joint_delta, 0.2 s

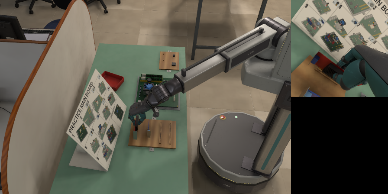R joints -57 83 233 -27 -53 47, 533 655 81, 2 2 -100, 93 36 3, 6, tips 15 36 122, 23 57 122, 6 57 123, -8 29 70, -16 30 60. Torso joints 688. Base. Camera 73 1499 1228, 31 -63 -71, -90 -43 0

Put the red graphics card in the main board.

R500521498507481488494t508545468i495476489m498475484r500499496l500500499 B500500500
